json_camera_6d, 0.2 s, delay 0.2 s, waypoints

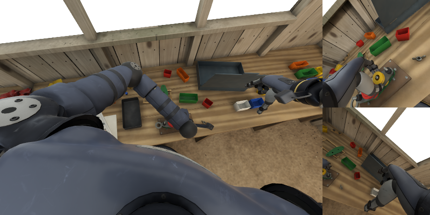R 356 -39 462, 0 41 91, -9 -91 41, 71, tips 15 -12 123, 16 104 124, 6 44 75, -10 40 66, -21 39 60. L 123 73 704, 0 42 91, 0 91 -42, 33, tips 15 -22 125, 24 -70 125, 7 -70 126, -10 -43 56, -22 -42 51. Base. Head 20 66. Camera 1588, 0 -41 -91
{"right": {"position": [0.356, -0.039, 0.462], "rotation": [-0.996, 0.086, -0.036, -0.093, -0.906, 0.412], "gripper": 0.071, "thumb": [0.015, -0.012, 0.123], "index": [0.016, 0.104, 0.124], "middle": [0.006, 0.044, 0.075], "ring": [-0.010, 0.040, 0.066], "little": [-0.021, 0.039, 0.060]}, "left": {"position": [0.123, 0.073, 0.704], "rotation": [1.000, 0.001, 0.001, 0.000, 0.909, -0.417], "gripper": 0.033, "thumb": [0.015, -0.022, 0.125], "index": [0.024, -0.070, 0.125], "middle": [0.007, -0.070, 0.126], "ring": [-0.010, -0.043, 0.056], "little": [-0.022, -0.042, 0.051]}, "base": [0.000, 0.000, 0.000], "head": [0.340, 1.150]}

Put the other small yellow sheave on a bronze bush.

{"right": {"position": [0.356, -0.040, 0.462], "rotation": [-0.996, 0.086, -0.036, -0.093, -0.906, 0.412], "gripper": 0.070, "thumb": [0.015, -0.012, 0.123], "index": [0.016, 0.106, 0.124], "middle": [0.006, 0.044, 0.074], "ring": [-0.010, 0.040, 0.067], "little": [-0.021, 0.039, 0.059]}, "left": {"position": [0.123, 0.069, 0.693], "rotation": [1.000, 0.000, 0.001, 0.000, 0.912, -0.410], "gripper": 0.040, "thumb": [0.015, -0.018, 0.125], "index": [0.024, -0.074, 0.125], "middle": [0.007, -0.074, 0.126], "ring": [-0.010, -0.044, 0.055], "little": [-0.021, -0.042, 0.051]}, "base": [0.000, 0.000, 0.000], "head": [0.330, 1.145]}
